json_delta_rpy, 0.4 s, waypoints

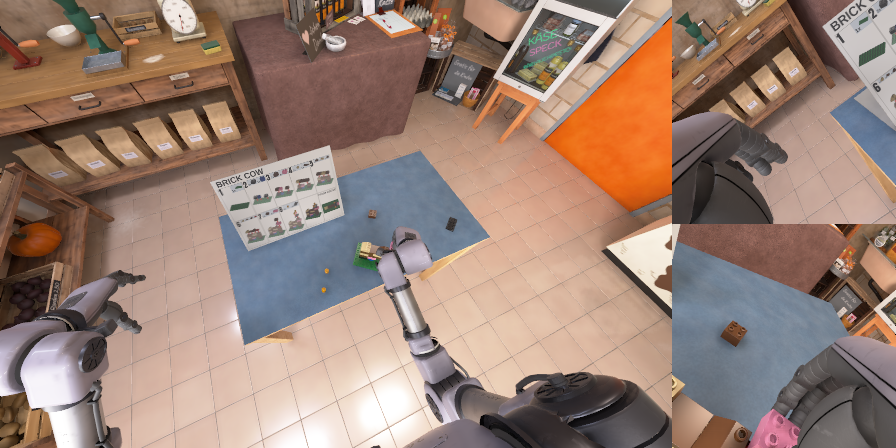R 410 -330 118, 0 0 -100, 80 -61 0, 25, tips 15 28 124, 22 68 126, 5 68 125, -12 43 56, -28 40 51. L 471 364 308, 0 0 -100, -100 0 0, 96, tips 15 12 123, 26 -105 124, 5 -106 125, -16 -106 122, -40 -102 103. Base. Head -23 62. Camera 219 -25 842, 43 -18 -88, -39 -92 0

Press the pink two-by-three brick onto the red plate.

{"right": {"position": {"x": -11.1, "y": 4.7, "z": 6.0}, "rotation": {"roll": 0.0, "pitch": 0.1, "yaw": 0.1}, "grip": 0.12, "thumb": {"thumb_x": 4.9, "thumb_y": 33.2, "thumb_z": -13.2}, "index": {"index_x": -2.0, "index_y": -18.7, "index_z": -6.0}, "middle": {"middle_x": 0.0, "middle_y": -16.6, "middle_z": -6.9}, "ring": {"ring_x": 0.2, "ring_y": -0.7, "ring_z": 0.0}, "little": {"little_x": 0.4, "little_y": -0.7, "little_z": 0.6}}, "left": {"position": {"x": -0.1, "y": -0.5, "z": 0.3}}, "base": {"forward": -0.1, "left": 0.2, "turn_left": 0.0}, "head": {"pan": 0.2, "tilt": 0.0}}
